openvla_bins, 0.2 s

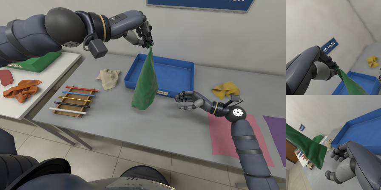R 174 34 546, -97 23 9, -13 -78 61, 40, tips 15 19 124, 21 74 125, 4 74 125, -13 75 122, -28 77 109. L 18 -168 373, 54 20 82, -65 72 25, 0, tips 14 -41 125, 21 -51 126, 4 -48 125, -13 -47 122, -27 -49 110. Base. Head 10 52. Camera 642, 0 -61 -79

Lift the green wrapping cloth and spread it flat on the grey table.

127 128 128 128 128 128 106 128 128 128 128 128 128 128 128 128 128 128 128 128 128 128 128 128 128 128 128 128 0 128 128 128 128 128 128 128 128 128 128 128 128 128 128 128 128 128 128 128 128
